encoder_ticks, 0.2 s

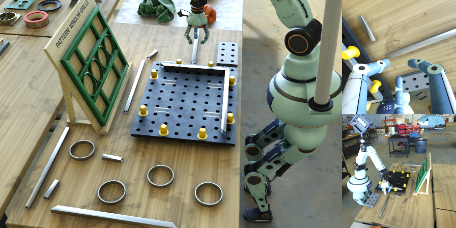R joints 29 26 104 6 44 107, 416 -230 111, 0 1 -100, -77 -64 -1, 46, tips 0 -31 147, 26 15 146, -27 16 146. Torso joints 271. Base. Camera 292 1416 1098, 11 -74 -67, -99 -14 -1
2373,2346,3227,2121,2547,3267,46,0,-31,147,26,15,146,-27,16,146,271,0,0,2048

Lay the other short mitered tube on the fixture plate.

2415,2378,3170,2116,2574,3396,46,0,-32,147,26,16,147,-27,16,146,271,0,0,2048
